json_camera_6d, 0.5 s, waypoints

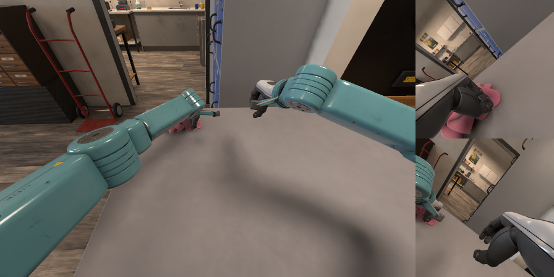R 151 -93 518, -10 46 88, 0 -89 46, 25, tips 15 27 124, 21 67 126, 5 67 125. L -60 -56 717, -2 67 74, 18 73 -66, 0, tips 13 -45 123, 22 -48 125, 5 -47 125. Base. Head 0 43. Camera 1284, 0 -73 -68
{"right": {"position": [0.151, -0.093, 0.518], "rotation": [-0.995, -0.047, -0.089, 0.000, -0.887, 0.461], "gripper": 0.025, "thumb": [0.015, 0.027, 0.124], "index": [0.021, 0.067, 0.126], "middle": [0.005, 0.067, 0.125]}, "left": {"position": [-0.060, -0.056, 0.717], "rotation": [0.984, -0.117, 0.137, 0.179, 0.732, -0.658], "gripper": 0.000, "thumb": [0.013, -0.045, 0.123], "index": [0.022, -0.048, 0.125], "middle": [0.005, -0.047, 0.125]}, "base": [0.000, 0.000, 0.000], "head": [0.000, 0.749]}

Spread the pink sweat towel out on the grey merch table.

{"right": {"position": [0.151, -0.094, 0.518], "rotation": [-0.995, -0.047, -0.089, 0.000, -0.887, 0.462], "gripper": 0.025, "thumb": [0.015, 0.027, 0.124], "index": [0.021, 0.066, 0.126], "middle": [0.005, 0.067, 0.125]}, "left": {"position": [-0.061, -0.058, 0.713], "rotation": [0.983, -0.119, 0.138, 0.181, 0.729, -0.660], "gripper": 0.000, "thumb": [0.019, -0.074, 0.108], "index": [0.018, -0.029, 0.114], "middle": [0.005, -0.037, 0.120]}, "base": [0.000, 0.000, 0.000], "head": [0.000, 0.749]}
